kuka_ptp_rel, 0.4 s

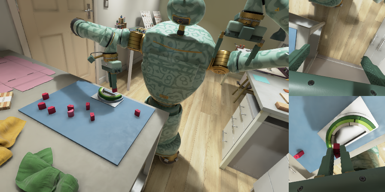R joints 127 70 -97 139 -110 94 72, 429 -226 847, 12 20 -97, -50 -83 -23, 14. L joints 150 53 -72 121 -104 154 -161, 344 226 1077, 0 0 -100, 0 100 0, 110. Torso joints 127. Base. Camera 977 78 1218, -81 -21 -55, -34 93 15

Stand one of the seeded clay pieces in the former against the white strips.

R: PTP_REL {A1 -1.92, A2 0.06, A3 -0.74, A4 0.17, A5 -1.19, A6 -1.57, A7 0.73}
R: GRIP(11.5)
